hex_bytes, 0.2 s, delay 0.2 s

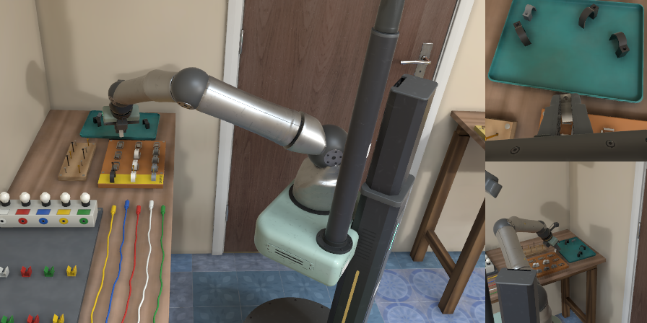R -345 811 1438, -17 83 53, 96 1 29, 13. Base. Camera 866, 4 53 85, 100 -8 0

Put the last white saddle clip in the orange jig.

73F8ED7D679080B89EF09800800800
